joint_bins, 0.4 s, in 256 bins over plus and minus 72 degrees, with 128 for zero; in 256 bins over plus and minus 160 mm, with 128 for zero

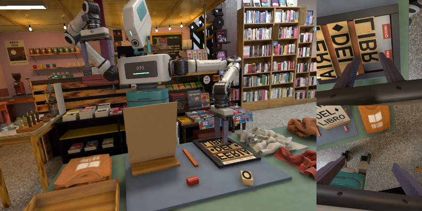R joints 155 34 -114 99 -37 99 -122, 338 -156 483, 0 0 -100, 0 -100 0, 128. L joints 88 98 -113 123 76 -69 -39, 280 439 59, 0 0 -100, -92 -39 0, 56. Torso joints 393. Base. Camera 1127 297 423, -96 -20 -20, -19 98 -8

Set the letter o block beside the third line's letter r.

128 128 128 128 128 128 128 255 131 110 139 108 141 120 107 117 128 128 128 128
